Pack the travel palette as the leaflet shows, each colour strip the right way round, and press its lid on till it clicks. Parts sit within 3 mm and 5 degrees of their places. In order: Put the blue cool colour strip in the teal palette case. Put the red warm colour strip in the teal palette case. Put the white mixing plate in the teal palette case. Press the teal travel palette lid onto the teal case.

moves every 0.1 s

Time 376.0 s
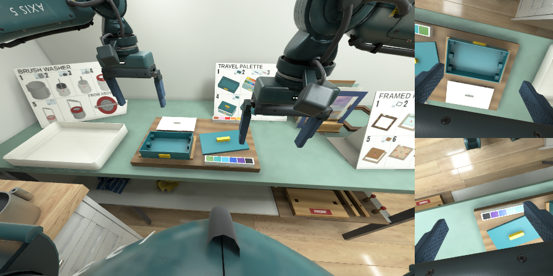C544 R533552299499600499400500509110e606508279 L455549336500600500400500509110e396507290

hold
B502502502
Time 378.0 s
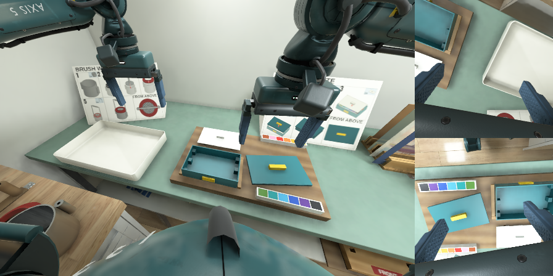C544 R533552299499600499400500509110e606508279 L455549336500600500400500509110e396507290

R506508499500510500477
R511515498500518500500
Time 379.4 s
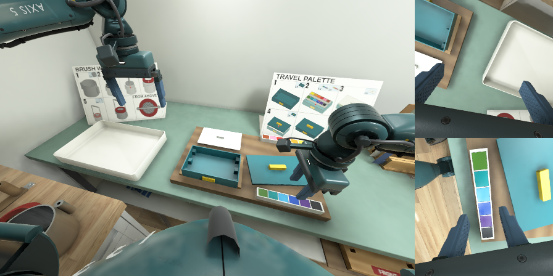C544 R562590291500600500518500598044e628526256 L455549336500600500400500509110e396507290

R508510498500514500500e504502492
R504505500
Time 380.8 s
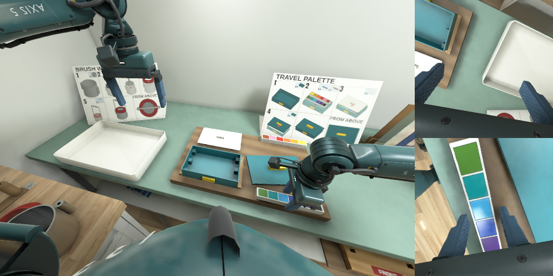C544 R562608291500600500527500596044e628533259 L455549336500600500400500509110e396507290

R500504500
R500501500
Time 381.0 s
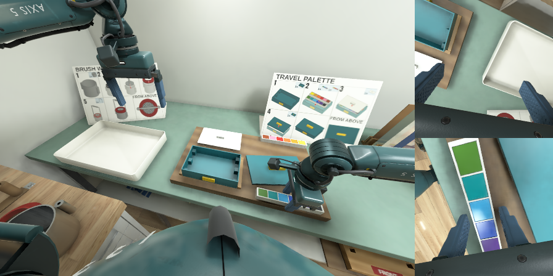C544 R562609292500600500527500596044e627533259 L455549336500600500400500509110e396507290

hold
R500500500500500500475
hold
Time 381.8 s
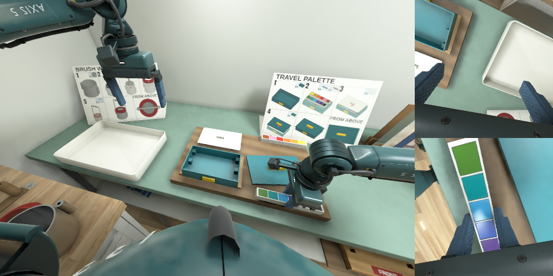C544 R562609292500600500527500596030e627533259 L455549336500600500400500509110e396507290

R500484500
R499472500
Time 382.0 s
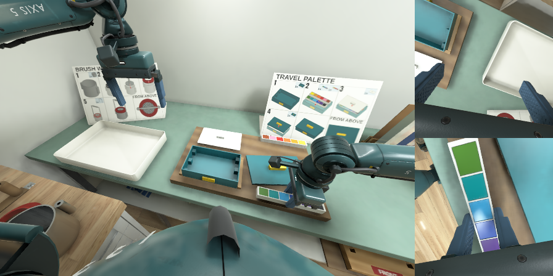C544 R562606291500600500527500596030e628532258 L455549336500600500400500509110e396507290

R497465501e501484496
R489470505
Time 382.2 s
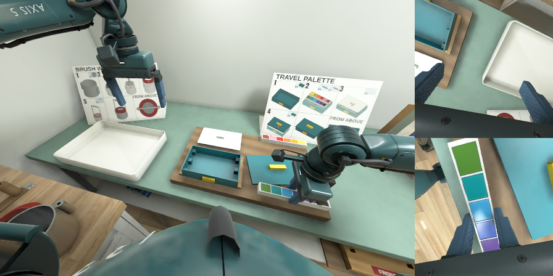C544 R562598292500600500527500596030e628529257 L455549336500600500400500509110e396507290

R479482509500500500500
R467492515500500501500
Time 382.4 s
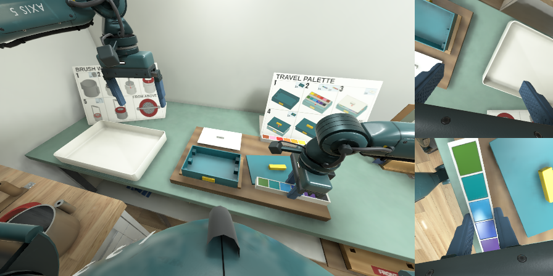C544 R558594293500600500527500596030e625526262 L455549336500600500400500509110e396507290

R458497520
R452499522e463492547
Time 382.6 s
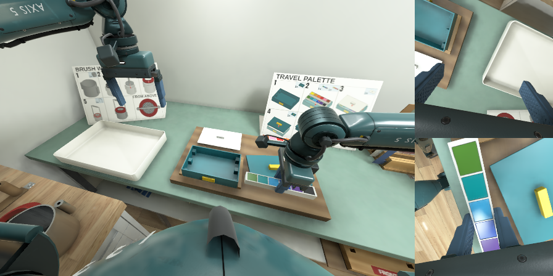C544 R549593298499600500527500596030e619525271 L455549336500600500400500509110e396507290

R449500522501500501500e458492544
R449500522501500502500e455495539
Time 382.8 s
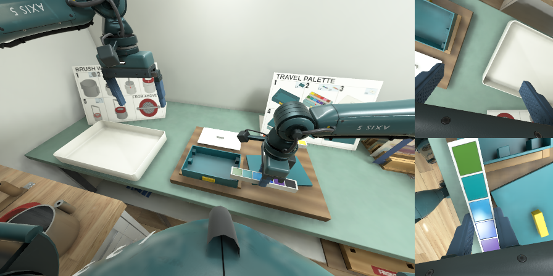C544 R538593302499600500527500596030e610523281 L455549336500600500400500509110e397507290

R449500523e456498534
R449500523e455499530
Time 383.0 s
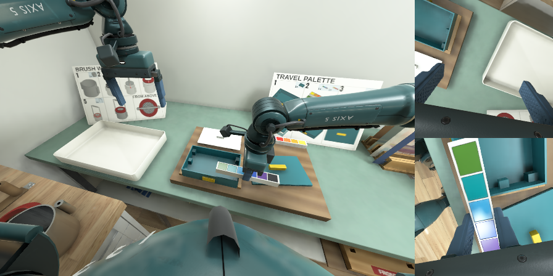C544 R527593307498600500527500596030e600522289 L455548336500600500400500509110e396507290

R450500522501499502500
R453501521
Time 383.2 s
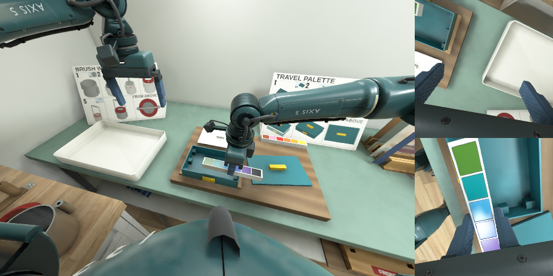C544 R519593311498600500527500596030e590522295 L455549336500600500400500509110e396507290

R459503519
R470503514
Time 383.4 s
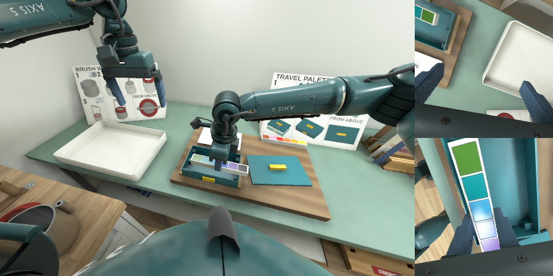C544 R507594316497600501526500597030e581524299 L455549336500600500400500509110e396507290

R482502509
R493501505
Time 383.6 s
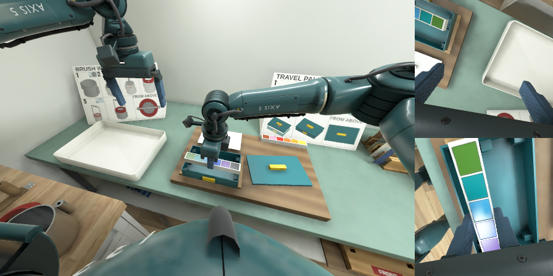C544 R503595318497600501526500597030e577525300 L455549336500600500400500509110e397507290

hold
R500500500
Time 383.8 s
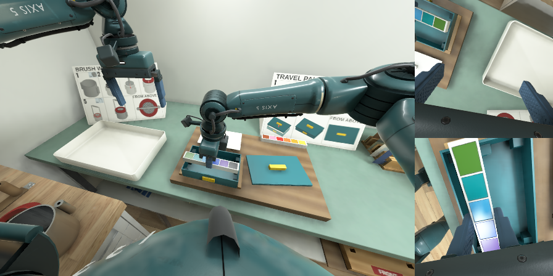C544 R502595318497600501526500597030e576525300 L455549336500600500400500509110e396507290

hold
hold
R501502500
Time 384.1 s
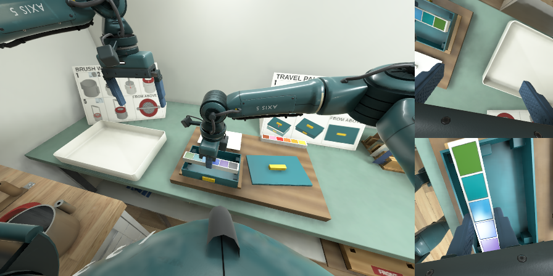C544 R502595318497600501526500597030e576525300 L455549336500600500400500509110e396507290

R501504499
R502506498499501500500
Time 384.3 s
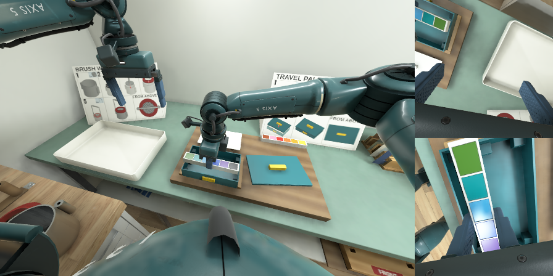C544 R502596318497600501526500597030e576525300 L455549336500600500400500509110e396507290

R502507498
R502508499
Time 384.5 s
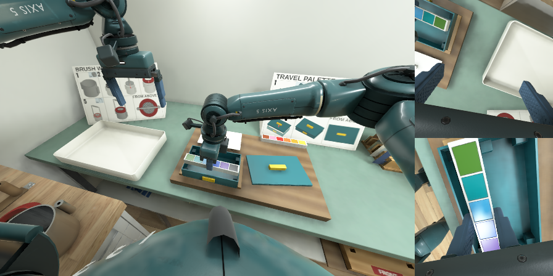C544 R503597317497600500527501596030e577526300 L455549336500600500400500509110e396507290

R502508500
R501510500500500498500
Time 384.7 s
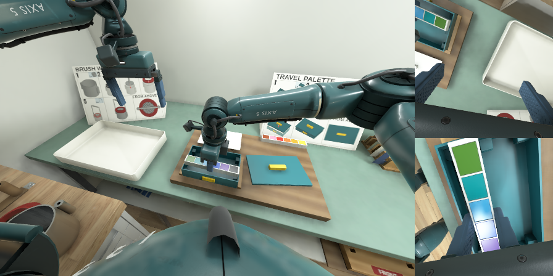C544 R503599317496600500527501596030e577527301 L455549336500600500400500509110e396507290

R500513500499500497500
R500516500
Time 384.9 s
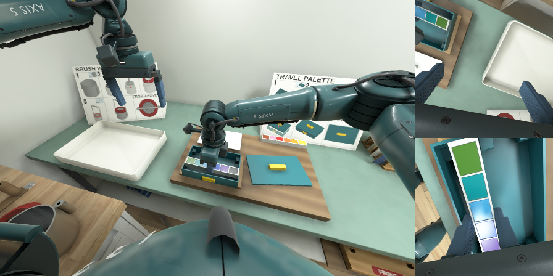C544 R503602317499600500527501596030e575528301 L455549336500600500400500509110e396507290

R499516500500500499500
R499513500500500499500
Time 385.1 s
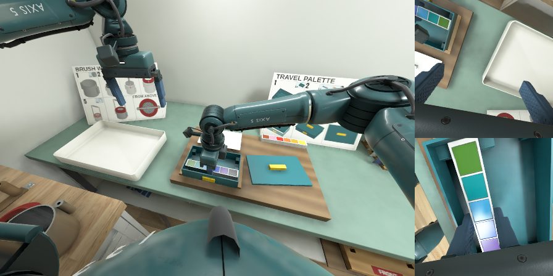C544 R503605317499600499526501596030e574530302 L455549336500600500400500509110e396507290

R500508500
R500504500
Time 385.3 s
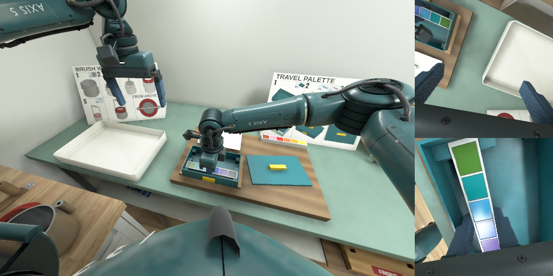C544 R503608317500600499526501596030e574531302 L455549336500600500400500509110e396507290

hold
hold
hold
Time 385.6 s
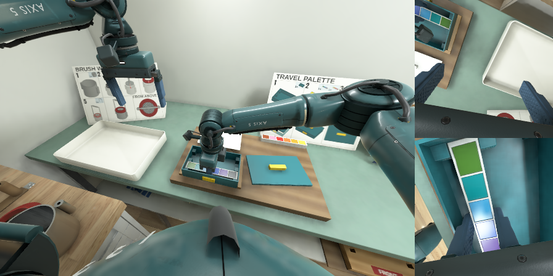C544 R503608317500600499526501596030e574531302 L455549336500600500400500509110e396507290

R500501500500500500510
R500501500500500500504
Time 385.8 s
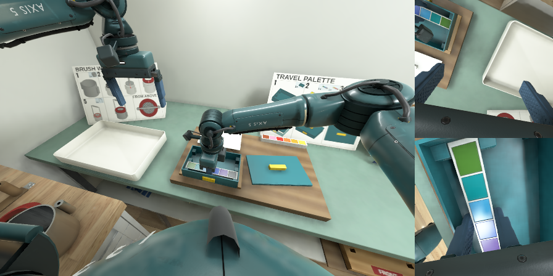C544 R503608317500600499526501596030e574532302 L455549336500600500400500509110e396507290

hold
hold
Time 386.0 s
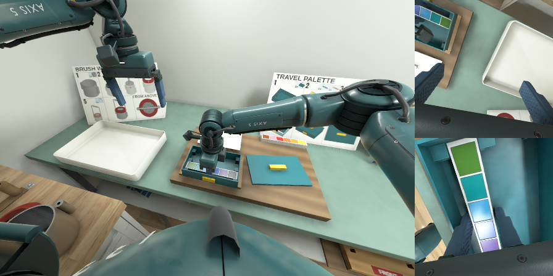C544 R503608318500600499527501596034e574532302 L455549336500600500400500509110e396507290

R500496500
R500489500
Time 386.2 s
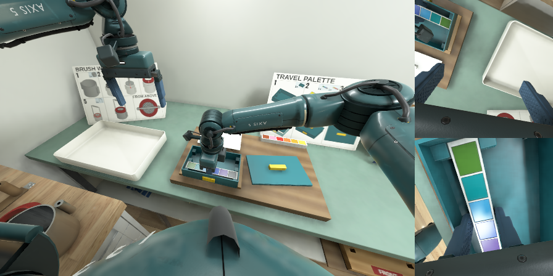C544 R503608317500600499526501596034e574531302 L455549336500600500400500509110e396507290

R500479501
R501469501500501500500
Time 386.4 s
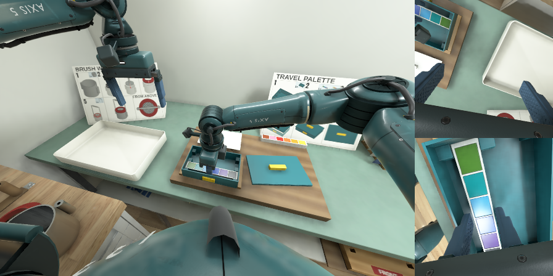C544 R503603317500600499526501596034e574529301 L455549336500600500400500509110e396507290

R505469503500505500500
R511478505500512500500e510485495
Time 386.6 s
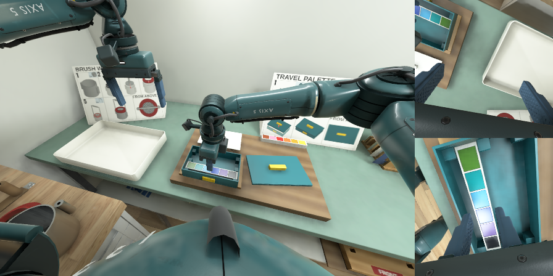C544 R504596318500600500529500596034e576526301 L455549336500600500400500509110e397507290

R519489509500521500507e515489494
R528496513500530500500
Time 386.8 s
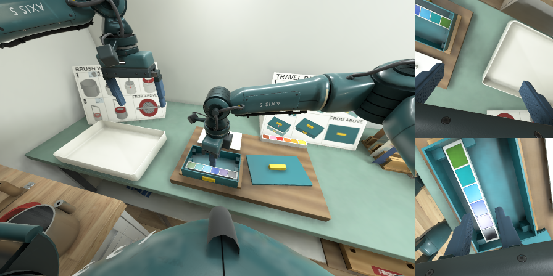C544 R506594319500600500538500592034e579523299 L455548336500600500400500509110e396507290

R534499516500536500511
R536500517500539500500
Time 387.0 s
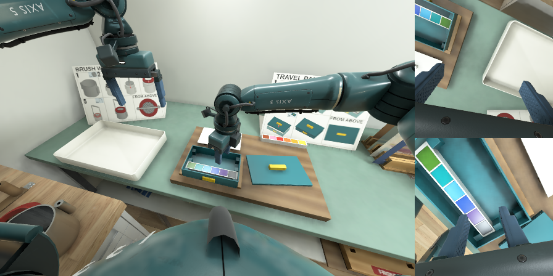C544 R515593323500600500565500576045e584523298 L455548336500600500400500509110e396507290

R537500518500540500500
R537501518500540500500
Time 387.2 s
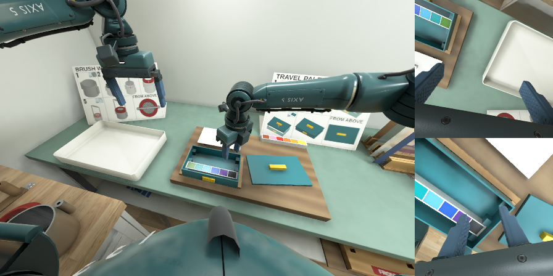C544 R522593327500600499585501553045e589523295 L455549336500600500400500509110e396507290

R537501518500540500500
R537500518501539500500e519497489
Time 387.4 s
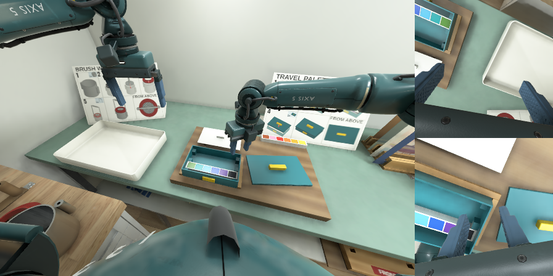C544 R530594331499600499597501526045e594523293 L455549336500600500400500509110e396507290

R537500518501539500500e516496490
R537500518500540500500
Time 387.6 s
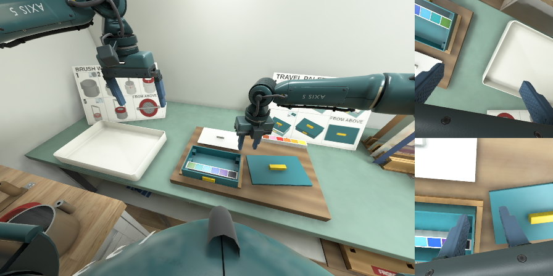C544 R538594335499600500600501497045e598522290 L455549336500600500400500509110e396507290

R536500517500540500500
R537500517500540500500
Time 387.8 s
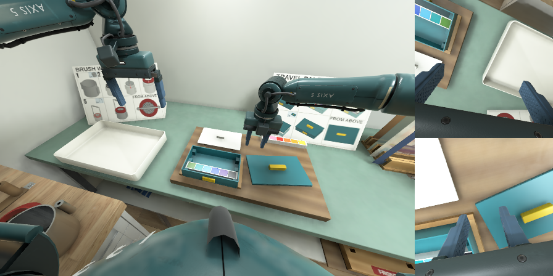C544 R546594339499600500595501468045e601522288 L455549336500600500400500509110e396507290

R537500518500540500500
R537500518500540499500
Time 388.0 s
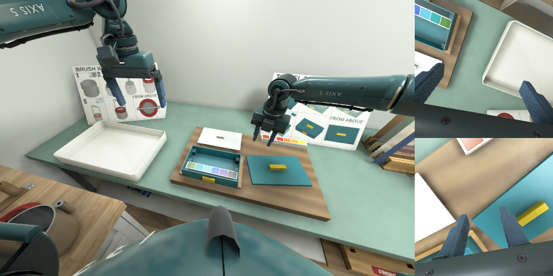C544 R554594343499600500581501441045e603523287 L455549336500600500400500509110e396507290

R537500517500540499500
R536500517500540500500e505500496
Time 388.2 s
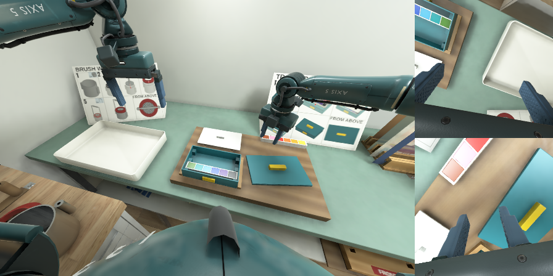C544 R562594346500600500560500420045e605523286 L455549336500600500400500509110e396507290

R536500518500540500500e502499498
R537500518501539499500
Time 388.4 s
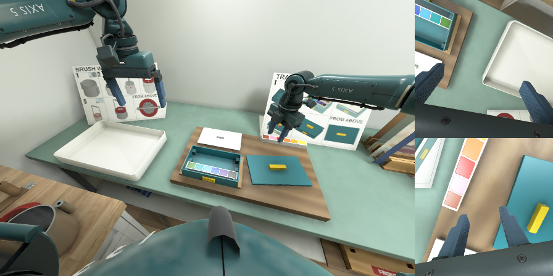C544 R570594350499600500533500406045e605523285 L455549336500600500400500509110e396507290

R535500517501538499500
R533501515500535500500
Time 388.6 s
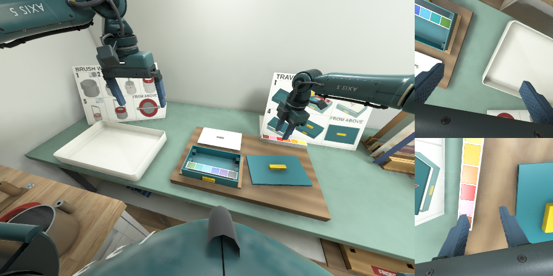C544 R578594354500600500505500400045e606524285 L455549336500600500400500509110e396507290

R526501512500528500500
R517500508500519500500
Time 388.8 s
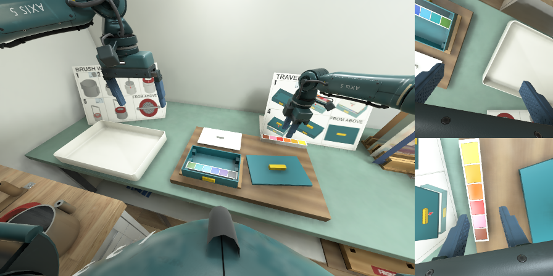C544 R584594357500600500483500401045e605525286 L455549336500600500400500509110e396507290

R509500505500510500500
R503500502
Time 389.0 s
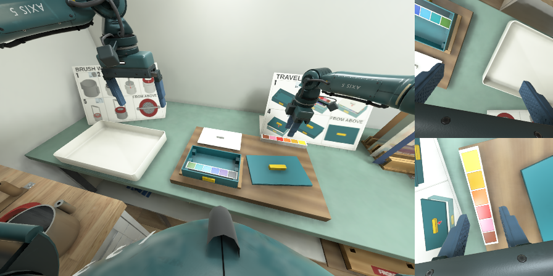C544 R586594358499600500474500403045e605525286 L455549336500600500400500509110e396507290

hold
hold
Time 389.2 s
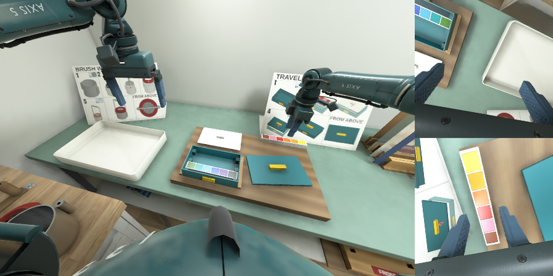C544 R586594358499600500474499403045e605525286 L455549336500600500400500509110e396507290

hold
R499505501
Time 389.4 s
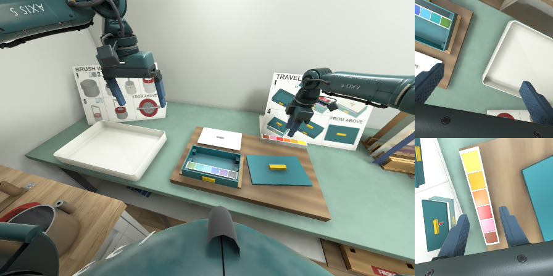C544 R586594358500600500474500403045e605525286 L455549336500600500400500509110e396507290

R499511501501500499500
R498520502
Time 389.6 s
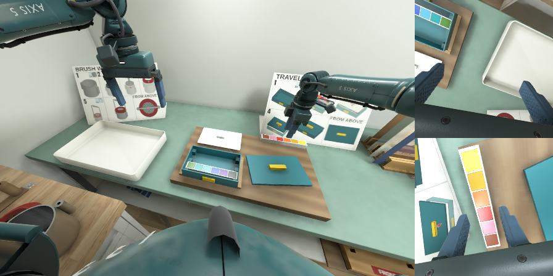C544 R586596358500600500474500403045e605526286 L455549336500600500400500509110e396507290

R498526502
R499526501
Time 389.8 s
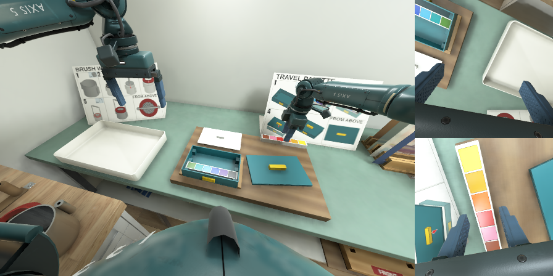C544 R585603359500600500474500403045e604529287 L455549336500600500400500509110e396507290

R500521500
R500515500
